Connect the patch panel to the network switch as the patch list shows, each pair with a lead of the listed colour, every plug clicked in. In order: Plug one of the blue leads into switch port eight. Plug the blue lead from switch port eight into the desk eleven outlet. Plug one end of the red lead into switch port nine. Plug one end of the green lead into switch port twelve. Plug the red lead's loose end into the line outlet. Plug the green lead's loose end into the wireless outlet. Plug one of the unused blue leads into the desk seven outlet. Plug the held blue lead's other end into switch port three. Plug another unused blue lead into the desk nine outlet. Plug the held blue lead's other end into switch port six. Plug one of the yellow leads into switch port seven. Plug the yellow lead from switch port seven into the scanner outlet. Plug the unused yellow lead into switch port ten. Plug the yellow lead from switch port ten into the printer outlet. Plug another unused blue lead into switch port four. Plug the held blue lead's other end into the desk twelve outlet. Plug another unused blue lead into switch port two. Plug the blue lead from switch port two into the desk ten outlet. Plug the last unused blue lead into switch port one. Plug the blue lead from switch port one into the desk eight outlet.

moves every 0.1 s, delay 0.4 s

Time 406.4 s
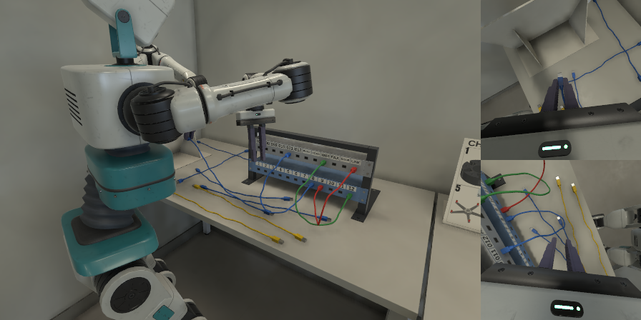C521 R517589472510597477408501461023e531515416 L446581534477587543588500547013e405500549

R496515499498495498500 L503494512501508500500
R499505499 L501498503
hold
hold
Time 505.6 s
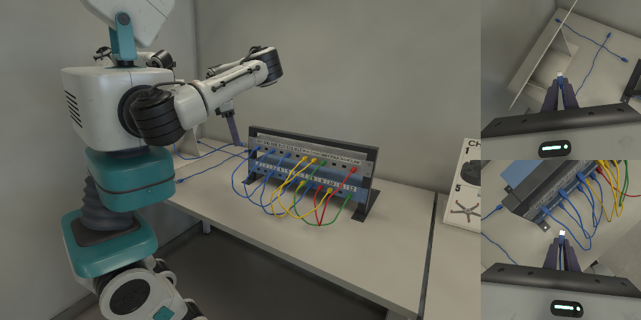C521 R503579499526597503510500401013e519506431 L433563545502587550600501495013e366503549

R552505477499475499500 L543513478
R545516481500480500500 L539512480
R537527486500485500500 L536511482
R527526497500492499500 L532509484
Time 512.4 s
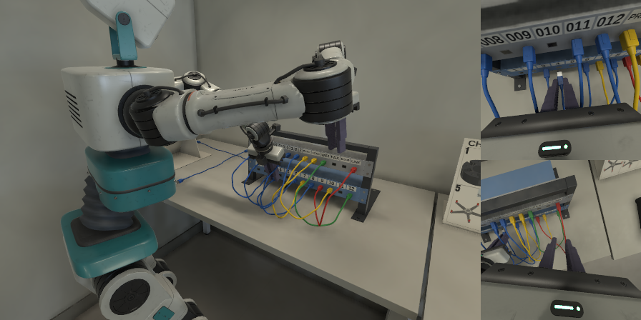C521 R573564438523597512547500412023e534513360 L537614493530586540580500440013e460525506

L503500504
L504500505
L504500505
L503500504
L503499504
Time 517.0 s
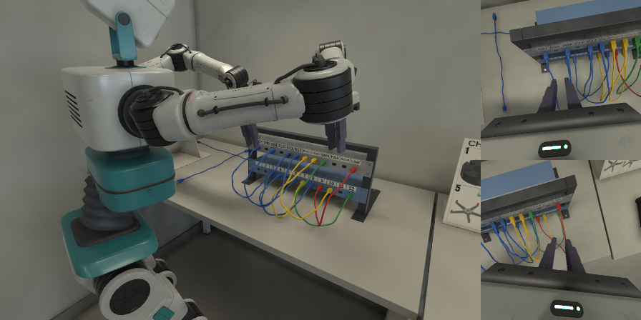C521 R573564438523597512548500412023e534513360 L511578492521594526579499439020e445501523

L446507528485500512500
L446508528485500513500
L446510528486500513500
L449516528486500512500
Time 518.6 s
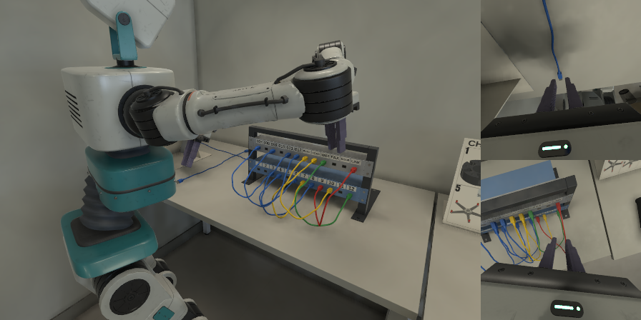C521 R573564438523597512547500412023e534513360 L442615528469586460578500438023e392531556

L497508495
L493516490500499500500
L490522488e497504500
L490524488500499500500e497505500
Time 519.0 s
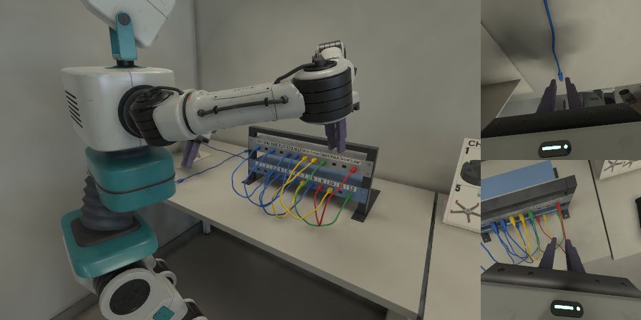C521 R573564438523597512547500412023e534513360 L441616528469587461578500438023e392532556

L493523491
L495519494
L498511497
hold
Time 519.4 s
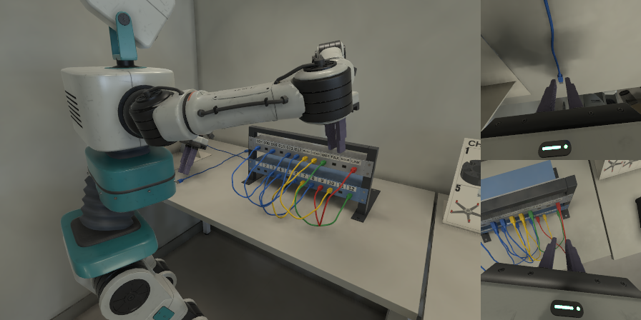C521 R573564438523597512547500412023e534513360 L438623524469587460579500439023e391533556

hold
L500501500500500500477
hold
hold
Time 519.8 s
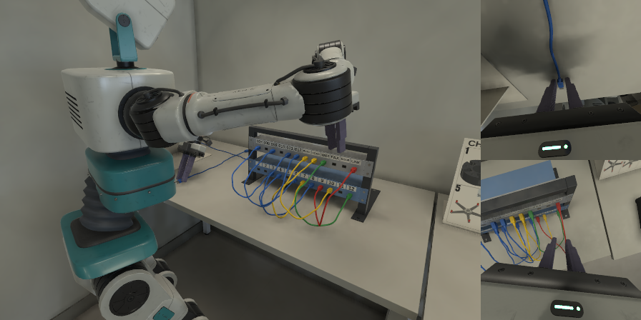C521 R573564438523597512547500412023e534513360 L436630522469586460579500439023e391536556

hold
hold
hold
hold
L500489500
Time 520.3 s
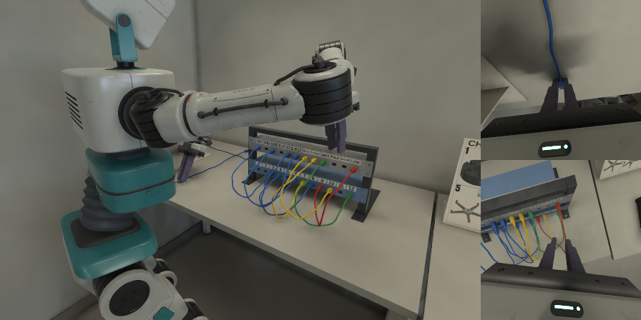C521 R573564438523597512547500412023e534514360 L437630522469586460579500439013e391536556

L501477497500497500500
L507471487500486500500
L512472476500476500500
L516475471500470500500
L520477469499467500500e482490499
L525476470499467500500e486490499
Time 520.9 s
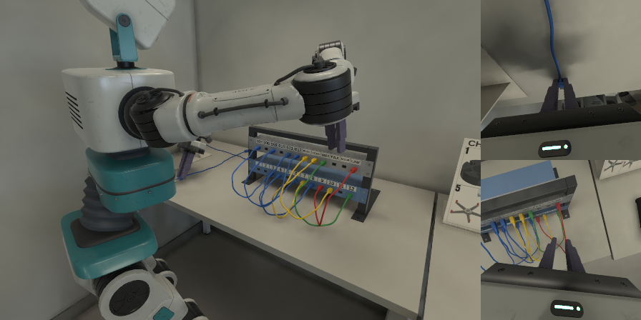C521 R573564438523597512547500412023e534514360 L437625521470587460580500441013e389534556

L530473473499467500500
L535471475499467500500
L539469477499466500500
L540468478499466500500
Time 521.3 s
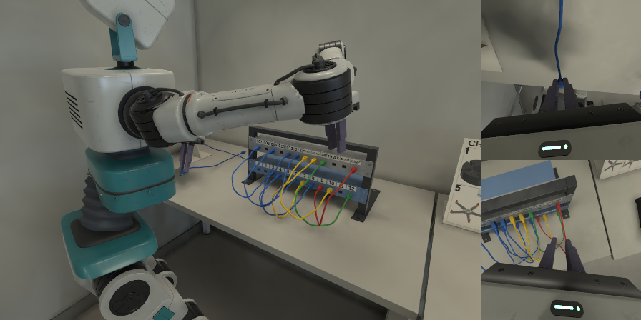C521 R573564438523597512548500412023e534513360 L444613509490587452598500479013e381530556

L541468479500467500500e519481501
L542470480500467500500e527476500
L543473481500466500500e536474497
L543476483499466500500e542473493
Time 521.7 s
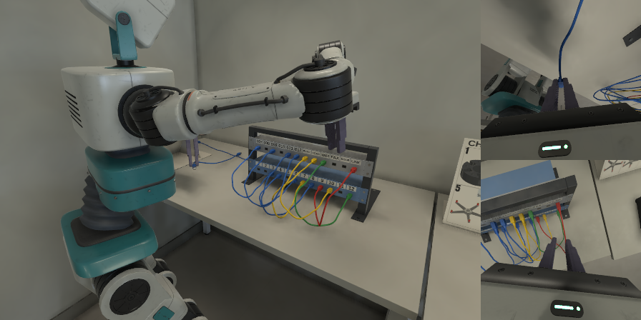C521 R573564438523597512547500412023e534513360 L459601498515587452595500530013e380526556

L544478485499466499500e548474488
L544481488500466499500e553476482
L543483490500466500500e554476476
L540486495500466500500
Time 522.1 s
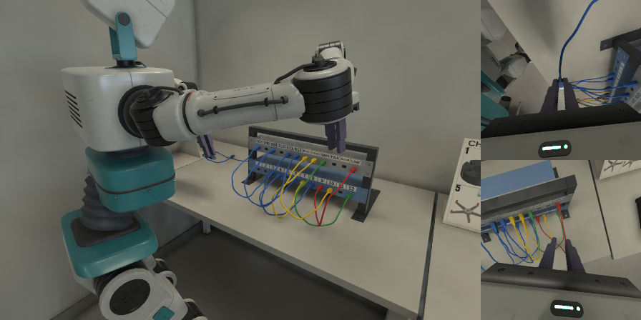C521 R573564438523597512547500412023e534513360 L477587489536587466569500572013e393516555

L535489500500466499500
L529492507500466499500
L524496514500466499500
L520500519500467500500e526493476
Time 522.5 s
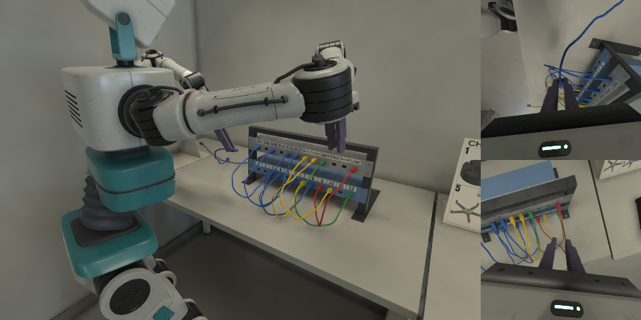C521 R573564438523597512547500412023e534513360 L496579483548587488525500597013e416505547

L517502522500467500500
L516503523501467500500
L516507523501468500500
L515520523500475499500
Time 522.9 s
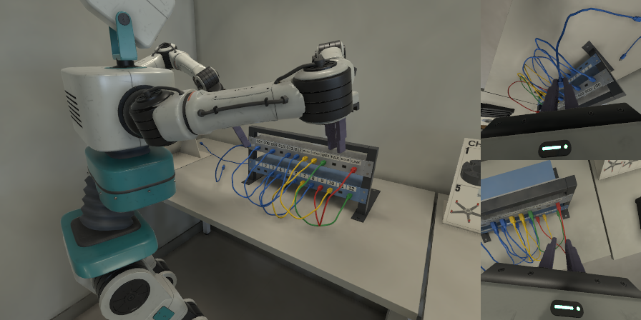C521 R573564438523597512547500412023e534513360 L510575485548587513474500596013e433500535

L514536521500484499500
L509549514500493499500
L504555506500498500500e512528496
L502555501
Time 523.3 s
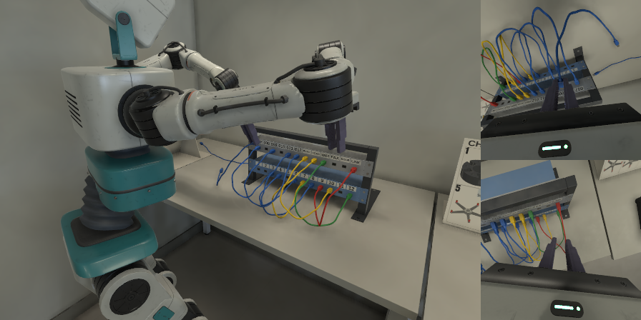C521 R573564438523597512547500412023e534513360 L517577495535587535430500572013e443500525

L501549501
L503536504500501499500
L505521507
L504509505
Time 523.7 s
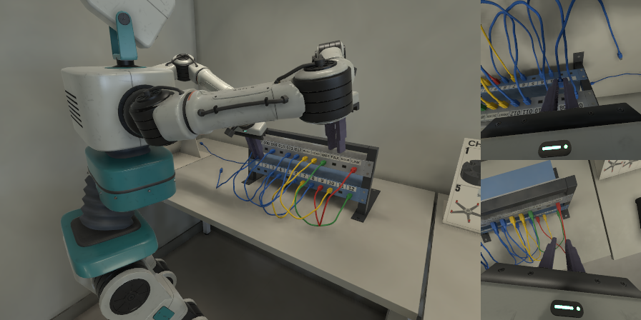C521 R573564438523597512548500412023e534513360 L522597502529587540420500560013e450511522

L502503502
hold
hold
hold
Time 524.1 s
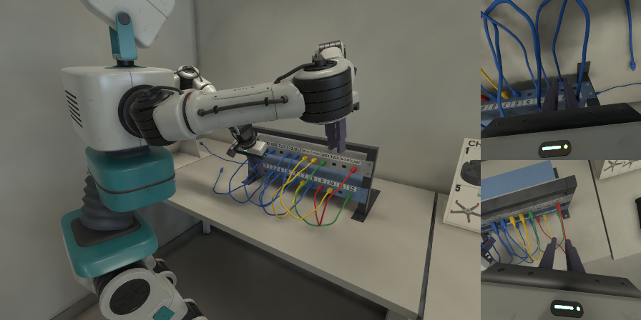C521 R573564438523597512548500412023e534513360 L523613504530587540420500560013e452521521

hold
hold
hold
hold
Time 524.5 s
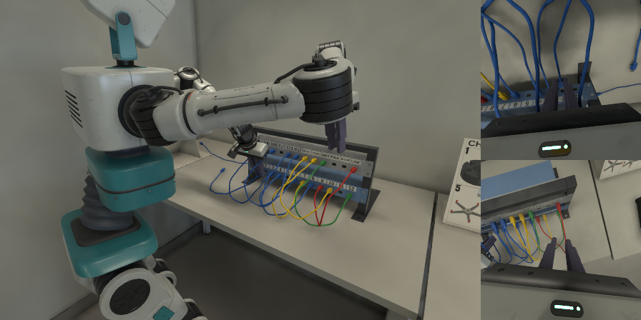C521 R573564438523597512547500412023e534513360 L524614504530587540420500560013e452522521

hold
hold
hold
hold
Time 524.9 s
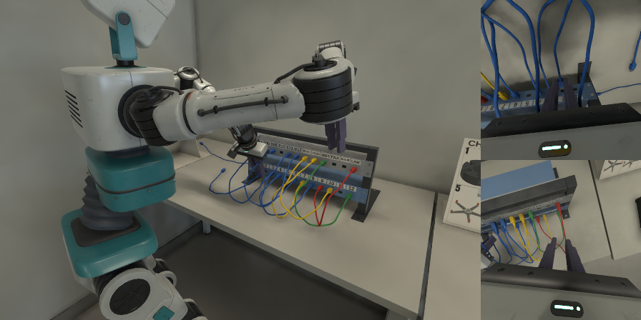C521 R573564438523597512547500412023e534513360 L524614504530587540420500560013e452522521

hold
L500500501
L501500503
L502500504
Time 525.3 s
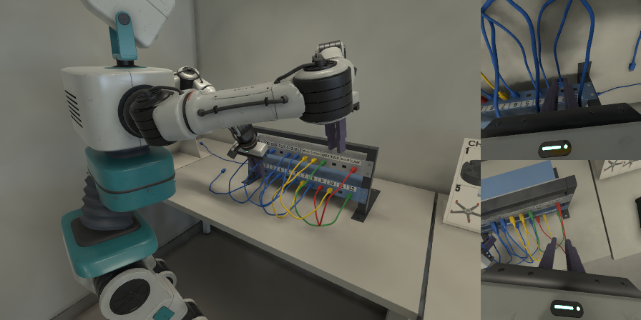C521 R573564438523597512547500412023e534513360 L524614504530587540420500560013e452522521

L502500504
L503500505
L504500505
L504500505
L503500504
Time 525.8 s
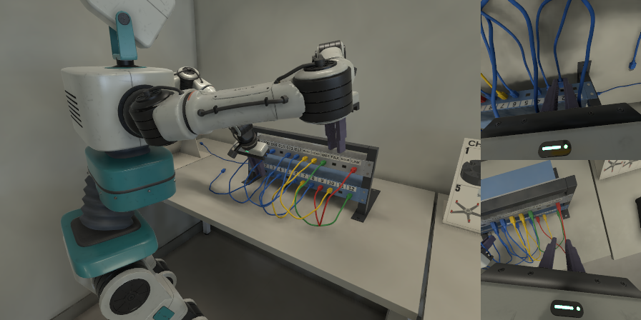C521 R573564438523597512547500412023e534513360 L524614505530587540420500560013e452522521

L503500504
L504500505
L505500506
L505500507
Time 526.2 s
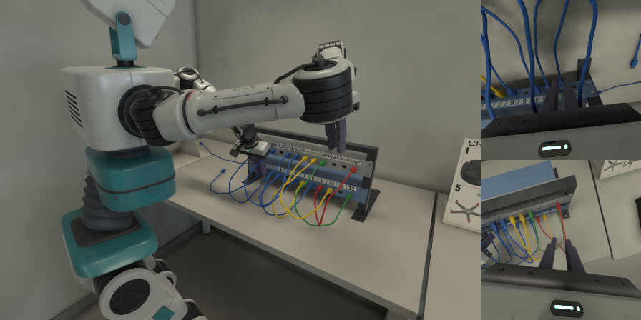C521 R573564438523597512547500412023e534513360 L526614507530587540420500560013e452522522

L505500507
L506500508
L506500509
L507500509
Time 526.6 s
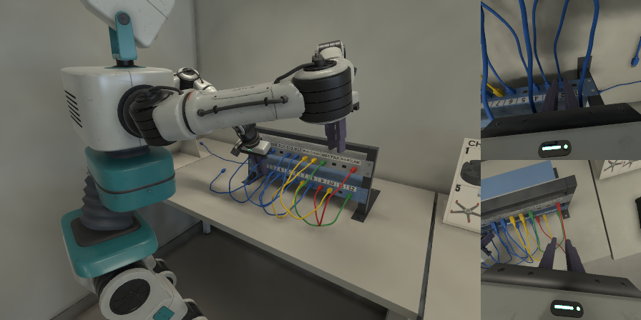C521 R573564438523597512547500412023e534513360 L527614508530587539420500560013e452523522

L506500509
L507500509
L507500510
L508500512
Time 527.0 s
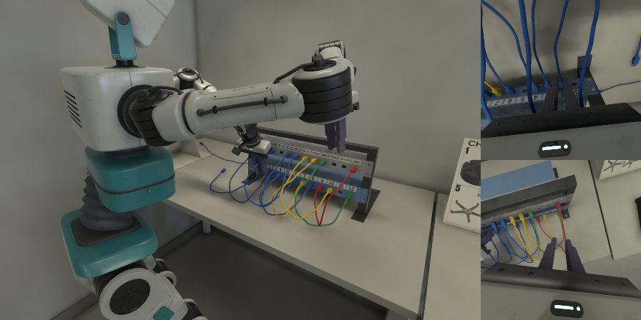C521 R573564438523597512547500412023e534513360 L527614509529587539420500560013e452523522

L501501501501500499500
hold
hold
hold
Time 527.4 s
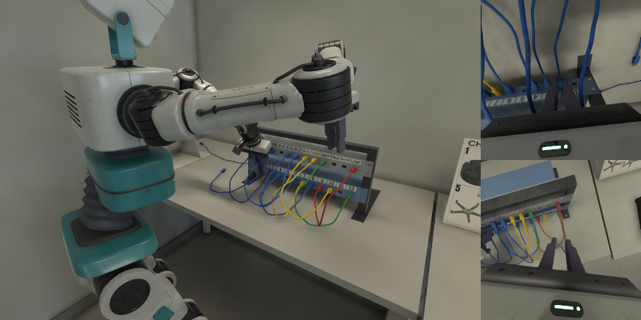C521 R573564438523597512547500412023e534513360 L527614509529588538420500560013e452523522

hold
hold
L500500501501500499500
L500500500501500499515
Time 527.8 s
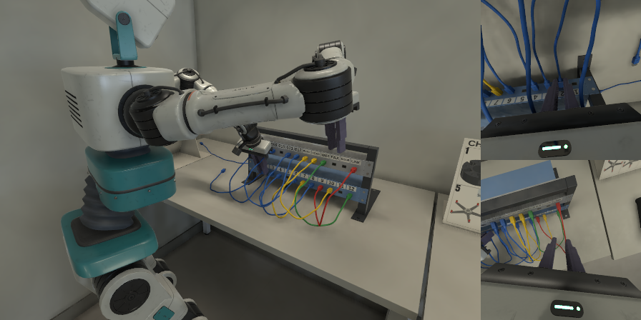C521 R573564438523597512547500412023e534513360 L527614509529587539420500560013e452523522

L500500500500500500507
hold
hold
hold
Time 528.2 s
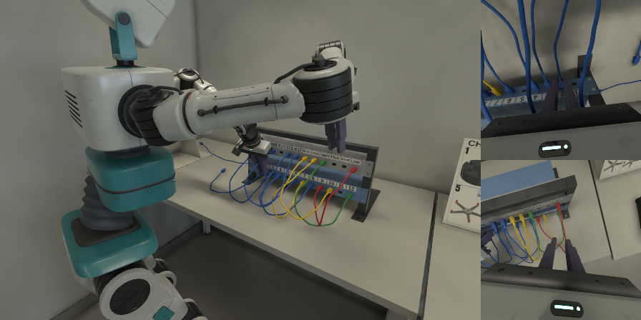C521 R573564438523597512547500412023e534513360 L527614509530587540420500560013e452523522

hold
L500498500
L500486500
L499471500
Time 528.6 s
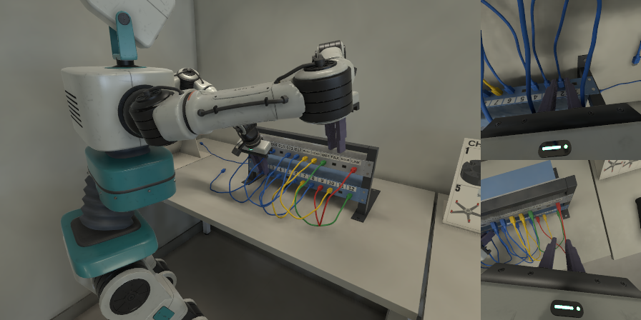C521 R573564438523597512547500412023e534513360 L527614509530587540420500560020e452523522

L499456499
L497445497
L493441496500499500500
L486445497500498500500e487466502
L469467505500492501500
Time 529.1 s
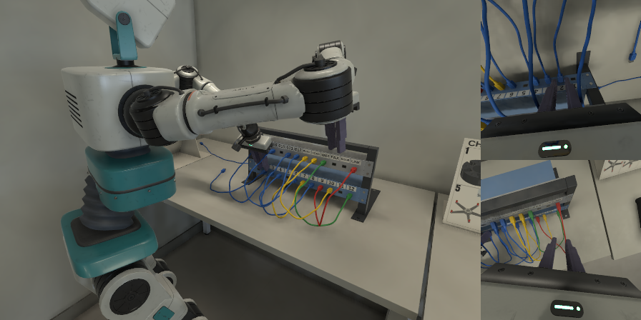C521 R573564438523597512548500412023e534513360 L527607510530587540420500560020e451519523

L453491514500486501500
L450509527500482500500
L454519538500480500508
L457525543500478501500
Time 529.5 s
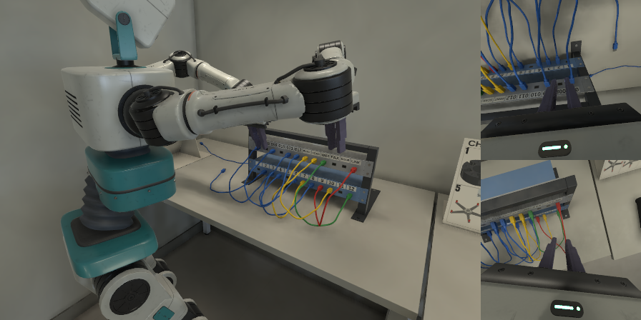C521 R573564438523597512547500412023e534513360 L524583508530587540419501559020e445505525

L458526543500478502500e481509519
L460529540500480501500
L464534536500482501500
L472542528500487501500
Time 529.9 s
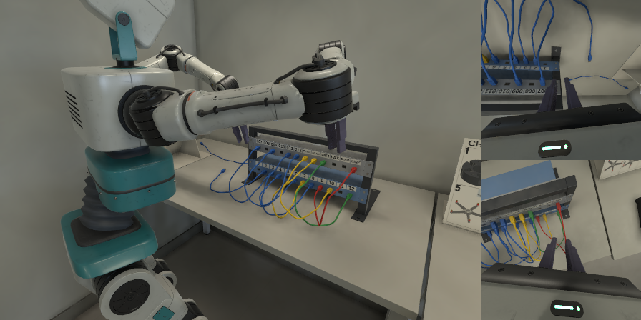C521 R573564438523597512548500412023e534513360 L504584519520587546407501538020e435502534

L482547519501493500500
L491541509501497500500
L497530502e508516498
L500516499e505505498
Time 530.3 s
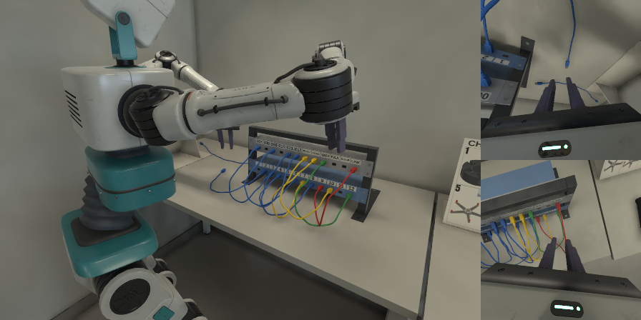C521 R573564438523597512548500412023e534513360 L486597537504587549400500508028e427508542

L501505500
L500501500
hold
hold
